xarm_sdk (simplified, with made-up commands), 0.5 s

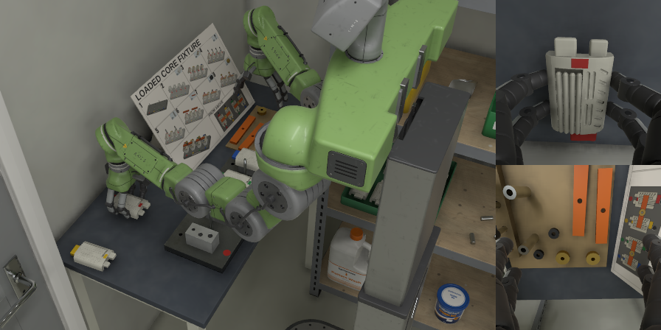R 453 -411 141, 0 0 -100, 100 1 0, 126, tips 18 -74 147, 18 74 147, -18 74 146, -18 -74 147. L 625 61 35, 1 0 -100, -4 100 0, 55, tips 18 36 146, 18 -36 146, -18 -36 146, -18 36 146. Base. Camera -235 961 1355, 34 -63 -70, -89 -46 -2
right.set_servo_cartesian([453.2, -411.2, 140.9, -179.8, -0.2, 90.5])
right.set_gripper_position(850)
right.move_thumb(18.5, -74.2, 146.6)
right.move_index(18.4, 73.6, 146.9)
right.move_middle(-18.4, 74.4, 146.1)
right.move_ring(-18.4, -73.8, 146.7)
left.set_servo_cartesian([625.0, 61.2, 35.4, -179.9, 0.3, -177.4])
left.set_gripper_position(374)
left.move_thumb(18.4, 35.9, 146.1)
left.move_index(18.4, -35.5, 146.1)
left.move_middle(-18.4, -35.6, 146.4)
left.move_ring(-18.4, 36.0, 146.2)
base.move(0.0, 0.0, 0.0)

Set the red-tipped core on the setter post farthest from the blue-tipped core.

right.set_servo_cartesian([452.0, -411.1, 141.5, -179.9, -0.2, 90.5])
right.move_thumb(18.5, -74.6, 146.6)
right.move_index(18.4, 73.5, 147.0)
right.move_middle(-18.4, 74.8, 146.1)
right.move_ring(-18.4, -73.1, 146.8)
left.set_servo_cartesian([514.0, 69.3, 99.7, -179.9, 0.0, -178.3])
left.set_gripper_position(273)
left.move_thumb(18.4, 9.3, 138.4)
left.move_index(18.4, 1.9, 133.3)
left.move_middle(-18.4, 1.8, 133.8)
left.move_ring(-18.4, -0.8, 133.7)
base.move(0.1, 0.2, 0.0)
